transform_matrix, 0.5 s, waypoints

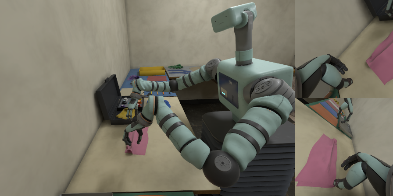R 606 -123 87, 0 0 -100, 52 86 0, 38, tips 12 14 104, 18 64 105, 3 65 105. L 574 161 122, 0 0 -100, -100 0 0, 22, tips 13 -22 104, 18 -56 105, 3 -57 106. Base. Camera 493 706 548, 2 -93 -38, -100 -1 -4
right matrix: -0.856 0.516 0.005 0.606 0.516 0.856 0.000 -0.123 -0.004 0.002 -1.000 0.087; gripper: 0.038; thumb: 0.012 0.014 0.104; index: 0.018 0.064 0.105; middle: 0.003 0.065 0.105
left matrix: 0.001 -1.000 -0.002 0.574 -1.000 -0.001 0.000 0.161 0.000 0.002 -1.000 0.122; gripper: 0.022; thumb: 0.013 -0.022 0.104; index: 0.018 -0.056 0.105; middle: 0.003 -0.057 0.106
base: 0.000 0.000 0.000

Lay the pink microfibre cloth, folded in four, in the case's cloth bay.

right matrix: -0.999 0.048 0.001 0.584 0.048 0.999 -0.001 -0.029 -0.001 -0.001 -1.000 0.065; thumb: 0.013 0.014 0.104; index: 0.017 0.065 0.105
left matrix: 0.001 -1.000 -0.002 0.574 -1.000 -0.001 -0.001 0.161 0.001 0.002 -1.000 0.122
